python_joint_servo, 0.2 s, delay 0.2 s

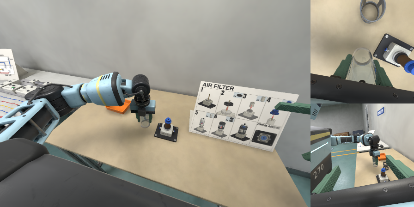R joints 35 43 17 125 -51 79 -39, 342 -231 1226, 6 100 -7, 99 -5 9, 110. L joints 95 39 -82 106 -98 93 77, 461 167 979, 0 0 -100, 19 -98 0, 50. Torso joints 480. Base. Head 15 42. Camera 141 22 1408, 71 20 -67, 26 -96 0
right.servo_j([0.602, 0.748, 0.290, 2.181, -0.893, 1.373, -0.689])
right.gripper.move(0.110)
left.servo_j([1.662, 0.672, -1.427, 1.842, -1.710, 1.628, 1.340])
left.gripper.move(0.050)
torso.move(0.480)
base.move(0.000, 0.000, 0.000)
head.move(0.267, 0.736)

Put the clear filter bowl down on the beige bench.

left.servo_j([1.602, 0.731, -1.479, 1.857, -1.773, 1.547, 0.829])
left.gripper.move(0.040)
head.move(0.265, 0.736)
